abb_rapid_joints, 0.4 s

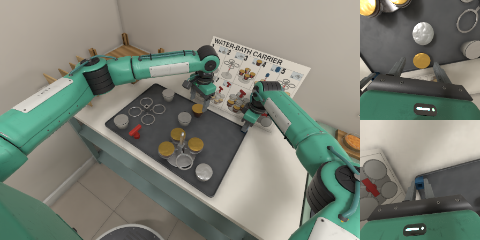R joints 94 16 -108 53 -77 78 -48, 774 -154 35, 0 0 -100, -99 12 0, 21. L joints 86 15 -80 64 83 -96 24, 722 67 99, -1 0 -100, 42 91 -1, 76. Torso joints 620. Base. Camera 216 -126 628, 55 30 -77, 54 -84 6
T_ROB_R: MoveAbsJ [93.5,16.4,-108.4,53.2,-77.0,77.9,-47.9], vmax, fine, tool0;
T_ROB_R: g_MoveTo 20.8;
T_ROB_L: MoveAbsJ [85.7,14.5,-80.0,64.1,82.8,-96.4,24.0], vmax, fine, tool0;
T_ROB_L: g_MoveTo 75.9;
Set_torso [620.5];
Set_base [0.0,0.0,0.0];

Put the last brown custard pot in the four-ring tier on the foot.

T_ROB_R: g_MoveTo 11.0;
T_ROB_L: MoveAbsJ [84.4,13.0,-80.5,59.7,81.3,-93.9,14.0], vmax, fine, tool0;
Set_base [0.1,0.1,0.0];
